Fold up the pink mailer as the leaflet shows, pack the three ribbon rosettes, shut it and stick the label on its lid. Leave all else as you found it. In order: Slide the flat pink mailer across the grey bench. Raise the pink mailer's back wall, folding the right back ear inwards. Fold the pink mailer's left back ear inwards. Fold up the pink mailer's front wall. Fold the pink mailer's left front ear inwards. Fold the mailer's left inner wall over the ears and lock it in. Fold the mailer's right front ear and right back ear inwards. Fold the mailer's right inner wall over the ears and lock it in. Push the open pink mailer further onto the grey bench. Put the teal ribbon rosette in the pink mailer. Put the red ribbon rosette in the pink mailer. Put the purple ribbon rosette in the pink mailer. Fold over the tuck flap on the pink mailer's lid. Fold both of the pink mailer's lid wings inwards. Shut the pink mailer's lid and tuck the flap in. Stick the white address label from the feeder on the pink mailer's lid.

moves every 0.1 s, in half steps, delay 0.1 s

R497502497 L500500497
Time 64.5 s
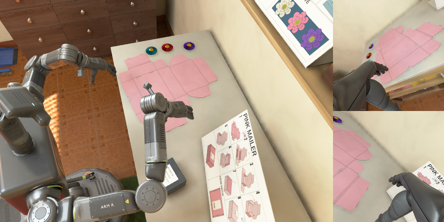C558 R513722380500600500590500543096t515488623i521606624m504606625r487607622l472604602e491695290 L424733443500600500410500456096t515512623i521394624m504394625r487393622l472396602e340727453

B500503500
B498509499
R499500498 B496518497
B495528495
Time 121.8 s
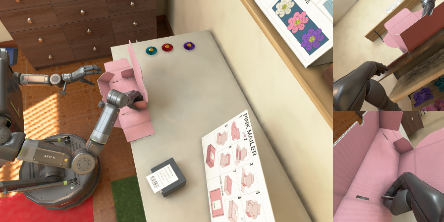C558 R463765421537592491499510599000t512535624i518546621m505548624r488549621l473549609e416747337 L397784485582554520448584487096t515512623i521394624m504394625r487394622l472396602e269771473

L569504521i500499500m500502500r500501500l500501500
L554480518498500501500t500497501i500502501m500504500r500503500l500502501
L529458513495502504500i500504501r500503500l500502501e517492533
L509444505492506506500t500497501i500502501m500502501
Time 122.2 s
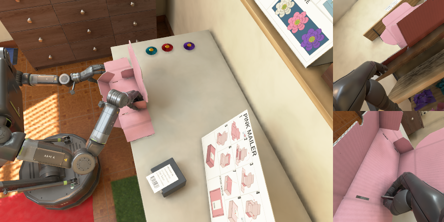C558 R463765421537592491499510599000t512535624i518545621m505548623r488549621l473549609e416746337 L409783489583553520449585486096t515510624i521395624m504397625r488396622l472397603e280775476

L507438502491508508500t500486503i500507502m500506501r500504500l500503502
R501546492 L510426484482508510500t500478504i499511503m500508501
L512418464475506513500t500479503i499511503m500506500r500504500l500503502
L509428451473498514500t501475500i499513502m500506499
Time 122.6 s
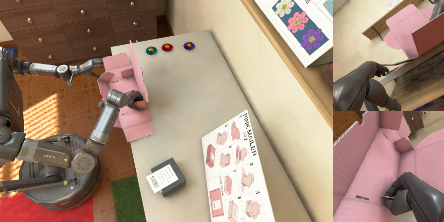C558 R463765421537592491499511599000t512535623i518546621m505548623r488549621l473549609e416746337 L409772488581558512444581483079t515498627i521402627m504405626r488400622l472400605e282765494

L509444448475486513500t500488499i500507500m500502499r500502500l501502501
L511464450479476509500t501489498i501506499m500504499r500502500e545528489
L514474457485466507500t500498498i501502498r500502500l500502501e554554458
L516484463487462506500t499513498i501501497m500507500r500513500l499509503e562564436
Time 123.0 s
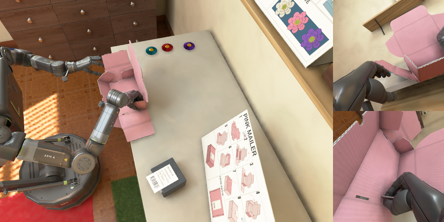C558 R463765421537592491499510599000t513535624i518546621m505548623r488549621l473549609e416747337 L410759478575566508441571463046t516475626i520417628m504411625r488403622l472402606e296765499

L518484462488462505500t499514498i501501496m500507500r500514500l500513503
L522484454488462502500t499516499i501493497m501500500r500506500l501505502
L528480446487466500500t500505499i501495499m500501500r500503500l501503500
L539476447486480501500t500507500i502490500m500494500r500495500l500496499
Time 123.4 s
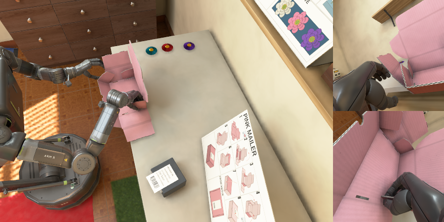C558 R463765421537592491499510599000t513535624i518546621m505548623r488549621l473549609e416746337 L412755471570569520450567445055t515488624i520419624m504416625r488415622l472413609e308776485

L547476459485498504500t500503500m500498500r500498500l500498500
L549482478488518507500t500506500i501490500m500494500r500494500l500497500e544486516
L548486492494530508500t502502500i501495501m500498500r500498500l500499500e522476552
L545488502500534510500t502502500i500497501m500498500r500498500l500498499e510468569
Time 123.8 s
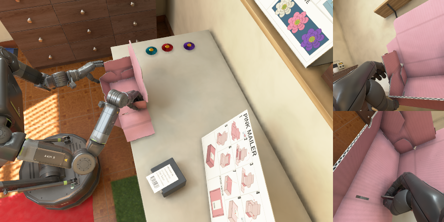C558 R463765421537592491499510599000t513535624i518546621m505548623r488549621l473549609e416746337 L419750463567572515451560437070t513496624i522409624m504412625r488411622l472409609e324779473

L540490501505532512500t503500500
L526494500502522509500i500501500
L513500497t504497501i501502501
L507504496500502500500t503495501i501502501
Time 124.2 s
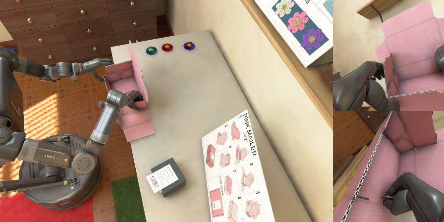C558 R463765421537592491499510599000t513535624i518546621m505548623r488549621l473549609e416746337 L426748463564577503435556449077t514500624i520406625m504410625r488409622l473411609e329773483

Li502502501l499497499
Lt501493501i501503500m500501500r500505500l499502500
Lt501490501i501505500m500502500
hold
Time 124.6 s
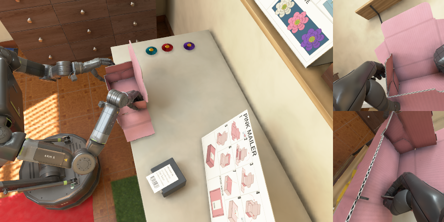C558 R463765421537592491499510599000t513535624i518546621m505548623r488549621l473549609e416746337 L426747463564576502435557450075t515499624i520408625m504410625r488410622l473412609e329773483

hold
Lm500501500r500501500
L506506495500502503500
L512506493506510511500
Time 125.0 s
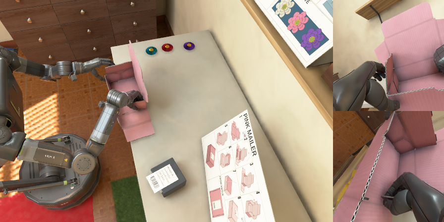C558 R463765421537592491499510599000t513535624i518546621m505548623r488549621l473549609e416746337 L426747463564576502435557450071t515497625i520409625m504412625r488414622l473416611e329773483

L518504490514518520500t501493500i501505501r500501500l499497499
L520506489518522524500m500501500
L520506486519522526500t501494500
L520508483522522526500i501501500
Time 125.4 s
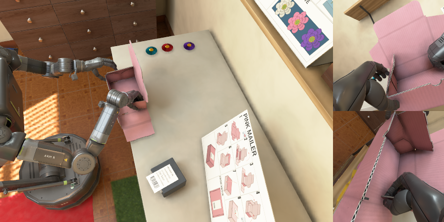C558 R463765421538592491499510599000t513535624i518546621m505548623r488549621l473549609e416746337 L427747462557582502425553460068t515496625i519412626m504413625r488415622l473417611e334769487

L519508482523520528500t500497500
L517510483524516529500t501498500i501500500m500499500
L516512484525510531500t501499500
L514514483527508530500r500499500
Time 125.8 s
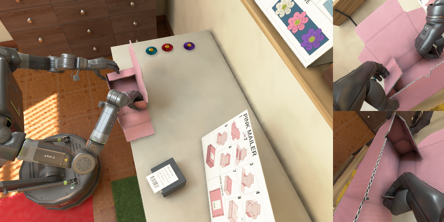C558 R463765421537592491499510599000t513535624i518546621m505548623r488549621l473549609e416746337 L429748459540591511411541480069t514496625i519411626m504413625r488415622l473417611e346760490

L513514484527506530500t501499500m500499500r500497500l499493498
L513516487530504527500m500499500r500495500l500494498
L511518488532500523500t501499500i502501500m500499500l500493498e531470503
L510518490533498522500
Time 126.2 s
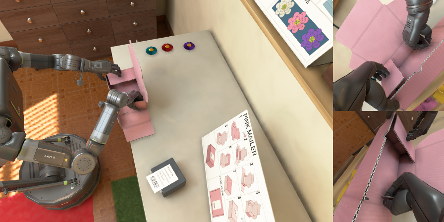C558 R463765421537592491499510599000t513535624i518546621m505548623r488549621l473549609e416746337 L430749457524593528404527490070t515497624i520411626m504412625r488412622l473414610e356754488

L510518490533498522500
L509518492533496522500
L506520495532500520500t501502500i501498500m500496500r500497500l499497499
L501518504523514515500i501497500
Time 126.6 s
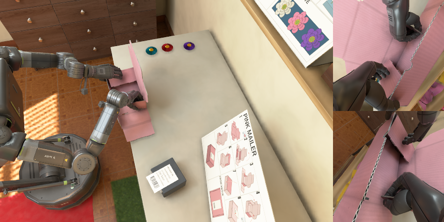C558 R463765421537592491499510599000t513535624i518546621m505548623r488549621l473549609e416747337 L431751457512587547402517493070t515496624i521410625m504411625r488411622l473409609e362750486

L494514515513528513500t500502500
L494510521503538510500t500503500i501496500m500497500r500497500l500497499
L498508523499542508500t499501500i501499500m500500501r500499500l500499500
L505510522497542505500m500501500
